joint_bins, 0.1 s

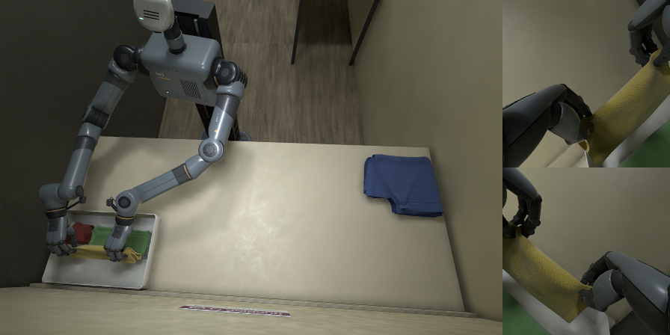R joints 51 34 -29 62 52 -35 0, 833 -221 170, 42 16 -89, 84 30 45, 4, tips 18 39 122, 25 59 124, 6 61 124, -13 55 121. L joints 70 17 -70 56 10 -51 80, 802 -37 166, 44 0 -90, -90 1 -44, 4, tips 18 -39 122, 25 -59 124, 6 -60 124, -13 -55 121. Torso joints 641. Base. Camera 745 506 1196, -36 -13 -92, -26 96 -4

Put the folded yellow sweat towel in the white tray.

130 126 127 122 131 131 124 0 128 128 128 128 128 128 128 128 128 128 128 128 126 126 126 123 123 132 132 0 128 128 128 128 128 128 128 128 128 128 128 128 128 128 128 128
